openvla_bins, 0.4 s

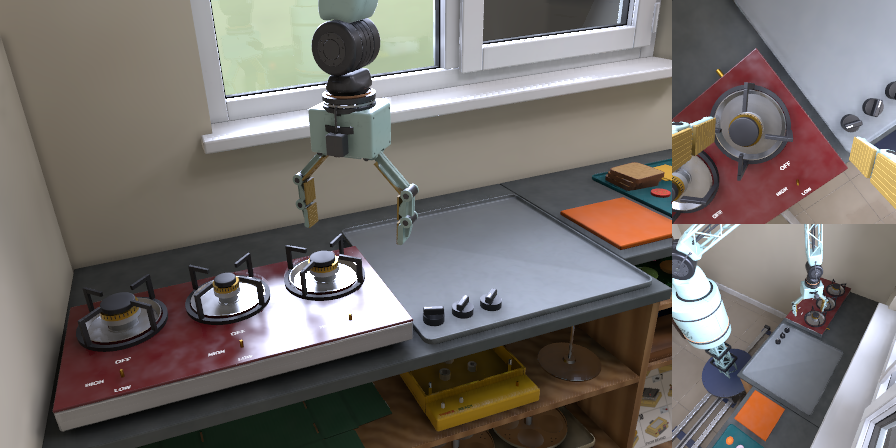R 36 16 1093, 6 90 44, 88 16 -45, 176. Base. Camera 1409, -7 -90 -43

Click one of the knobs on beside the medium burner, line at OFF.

202 138 113 127 134 131 190 128 128 128
